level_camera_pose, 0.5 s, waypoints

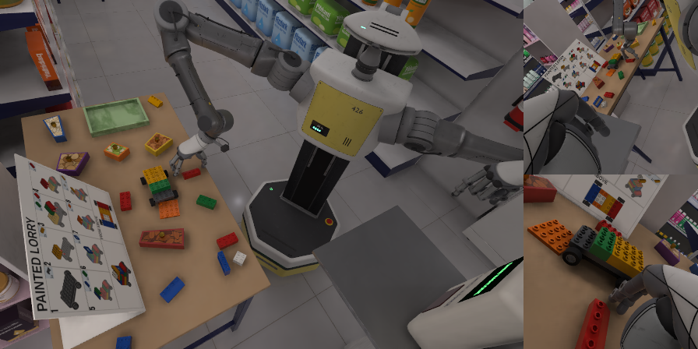R -132 851 677, -1 100 0, -93 0 -36, 87, tips 10 1 134, 25 109 136, 7 100 136, -11 43 71. L 622 489 396, 1 100 0, 100 -1 -9, 55, tips 11 -2 134, 16 -100 136, 7 -47 80, -11 -44 71. Base. Camera 867, 13 77 62, 99 -16 0
R467713419499600500407500464087t500500500i500500500m500500500r500500500 L656622349501600500600499491055t500500500i500500500m500500500r500500500 B500500500

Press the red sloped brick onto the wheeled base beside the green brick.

R466713419500600500407500464086i501500500m499501499 L656622349501600500600499491054t500499500i500501500r500500499 B500501500
